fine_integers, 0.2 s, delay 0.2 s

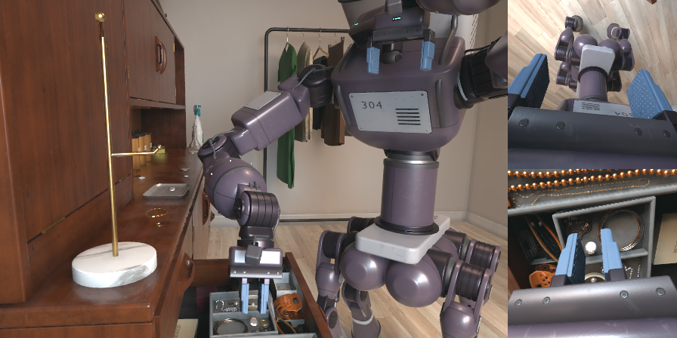R 756 -45 100, 29 19 -94, 74 -67 9, 22. L 452 83 543, 0 0 -100, 0 -100 0, 94. Camera 1212 340 449, -75 -64 -16, -65 76 1
75566,-4539,9977,-27710,-12473,-5350,2200,45166,8317,54295,-31416,-3,3,9400

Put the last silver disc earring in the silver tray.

75228,-4340,8795,-27687,-13020,-5441,2200,45161,8311,54294,-31414,-3,3,9400
